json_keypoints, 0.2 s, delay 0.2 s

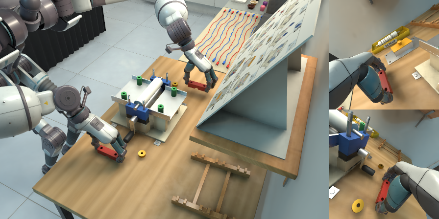R 669 -253 822, 0 0 -100, 100 1 0, 80, tips 22 8 153, 33 108 155, 8 108 154. L 819 228 851, -1 -1 -100, -100 -1 1, 79, tips 22 -9 154, 34 -108 155, 9 -109 154. Base. Camera 1121 -716 1607, -32 65 -68, 89 45 1
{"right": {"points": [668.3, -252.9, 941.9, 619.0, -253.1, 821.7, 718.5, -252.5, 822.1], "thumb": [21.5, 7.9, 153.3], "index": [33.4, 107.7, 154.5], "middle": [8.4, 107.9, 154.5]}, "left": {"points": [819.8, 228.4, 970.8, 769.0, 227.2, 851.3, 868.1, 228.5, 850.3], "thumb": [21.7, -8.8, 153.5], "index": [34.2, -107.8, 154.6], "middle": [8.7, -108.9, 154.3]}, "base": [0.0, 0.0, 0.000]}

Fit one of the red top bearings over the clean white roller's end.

{"right": {"points": [668.0, -253.3, 941.0, 626.3, -253.4, 820.7, 711.0, -252.9, 821.2], "thumb": [23.4, 43.0, 149.2], "index": [32.0, 89.2, 153.5], "middle": [8.2, 90.6, 152.2]}, "left": {"points": [775.2, 175.2, 1040.8, 732.2, 175.5, 921.2, 816.3, 176.0, 920.5], "thumb": [23.4, -42.8, 149.8], "index": [32.7, -91.1, 153.9], "middle": [8.6, -90.3, 151.3]}, "base": [0.1, 0.1, 0.000]}
